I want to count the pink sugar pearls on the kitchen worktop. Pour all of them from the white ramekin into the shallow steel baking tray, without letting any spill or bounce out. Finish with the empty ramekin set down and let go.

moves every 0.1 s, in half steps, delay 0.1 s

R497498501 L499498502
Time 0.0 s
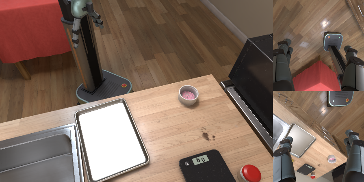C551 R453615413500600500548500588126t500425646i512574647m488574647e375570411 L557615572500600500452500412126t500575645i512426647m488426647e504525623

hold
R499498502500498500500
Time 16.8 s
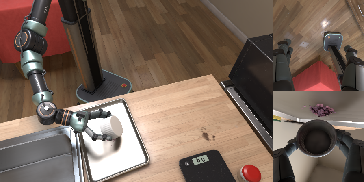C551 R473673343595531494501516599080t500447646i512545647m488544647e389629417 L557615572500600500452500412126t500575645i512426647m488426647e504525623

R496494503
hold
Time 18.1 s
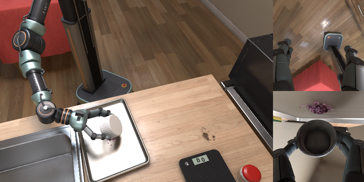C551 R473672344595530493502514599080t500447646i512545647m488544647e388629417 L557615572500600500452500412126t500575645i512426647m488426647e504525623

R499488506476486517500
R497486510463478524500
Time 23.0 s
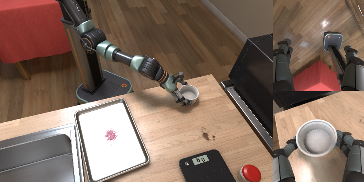C551 R559683390578562488485500401086t500444645i512548647m488546647e448646443 L557615573500600500452500412126t500575645i512426647m488426647e504525623

Rt500492500i500514500m500515500
Rt500496500
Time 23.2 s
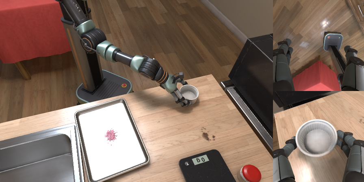C551 R559683390578562488485500401098t500438646i512554647m488553647e448646443 L557615572500600500452500412126t500575645i512426647m488426647e504525623

hold
hold
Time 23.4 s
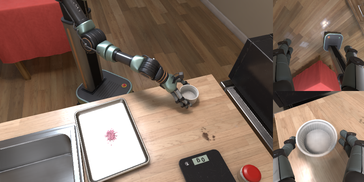C551 R559683390578562488485500401107t500437646i512562647m488562647e448646443 L557615573500600500452500412126t500575645i512426647m488426647e504525623

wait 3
R497496501
R496488500
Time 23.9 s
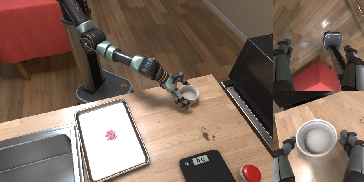C551 R559683390578562488485500401108t500437645i512562647m488562647e448646443 L557615573500600500452500412126t500575645i512426647m488426647e504525623

R492478498
R487458495
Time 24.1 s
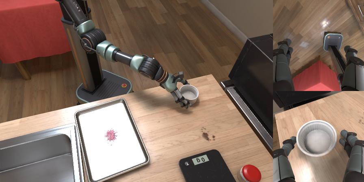C551 R559681390578562488485500401108t500437645i512562647m488562647e448646443 L557615573500600500452500412126t500575645i512426647m488426647e504525623

R480442490
R471430481
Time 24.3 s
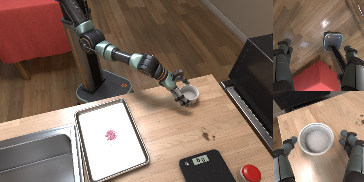C551 R557676389578562488485500401108t500437645i512562647m488562647e446646442 L557615573500600500452500412126t500575645i512426647m488426647e504525623

R463426472
R457428465
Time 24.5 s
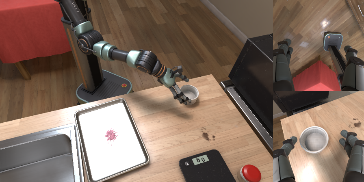C551 R554668387578562488485500401108t500437645i512562647m488562647e444646439 L557615573500600500452500412126t500575645i512426647m488426647e504525623

R455432460
R455438457
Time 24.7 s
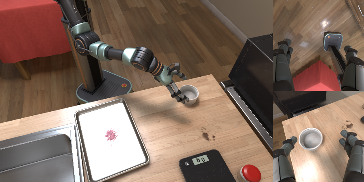C551 R550663384578562488485500401108t500437645i512562647m488562647e442645437 L557615573500600500452500412126t500575645i512426647m488426647e504525623

R457448460
R466462469
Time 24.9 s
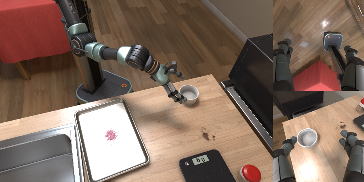C551 R545656378578562488485500401108t500437645i512562647m488562647e438642431 L557615572500600500452500412126t500575645i512426647m488426647e504525623

R479478480
R491488491
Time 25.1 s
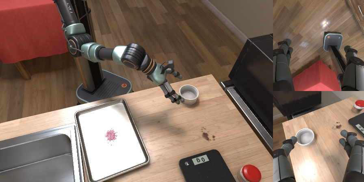C551 R543654376578562488485500401108t500437645i512562647m488562647e436641429 L557615572500600500452500412126t500575645i512426647m488426647e504525623

hold
hold
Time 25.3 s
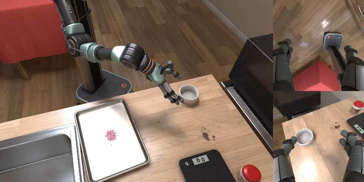C551 R542653375578562488485500401108t500437645i512562647m488562647e436641428 L557615572500600500452500412126t500575645i512426647m488426647e504525623

hold
hold
hold
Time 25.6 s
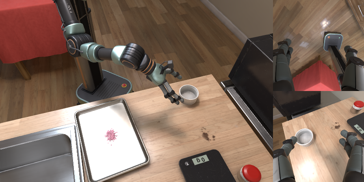C551 R542653375578562488485500401108t500437645i512562647m488562647e436641428 L557615572500600500452500412126t500575645i512426647m488426647e504525623

R496498500
hold
hold
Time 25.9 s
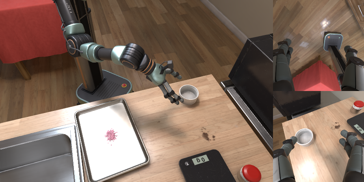C551 R542653375578562488485500401108t500437645i512562647m488562647e436641428 L557615572500600500452500412126t500575645i512426647m488426647e504525623

hold
hold
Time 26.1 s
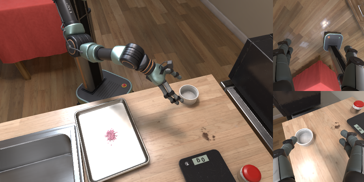C551 R542653375578562488485500401108t500437645i512562647m488562647e436641428 L557615572500600500452500412126t500575645i512426647m488426647e504525623

hold
hold
